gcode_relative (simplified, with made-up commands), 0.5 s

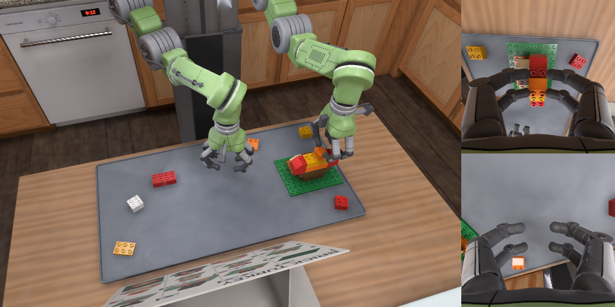R 460 -22 54, 0 0 -100, -33 -94 0, 34, tips 18 -25 131, 18 25 131, -18 25 130, -18 -25 131. L 506 239 109, 0 0 -100, 100 9 0, 22, tips 18 19 131, 18 -19 130, -18 -21 132, -18 20 132. Base. Camera 1042 -136 806, -63 13 -76, 20 98 0

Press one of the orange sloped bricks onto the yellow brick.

T1 G91 G1 X-0.2 Y0.1 Z0.1 A0.0 B0.0 C0.0 S34.2
T2 G91 G1 X-0.5 Y-0.1 Z1.6 A0.0 B0.0 C0.0 S45.1
T2 M100 (thumb) 0.0 11.8 0.1
T2 M100 (index) 0.0 -11.7 0.0
T2 M100 (middle) 0.0 -14.1 1.0
T2 M100 (ring) 0.0 15.7 0.3
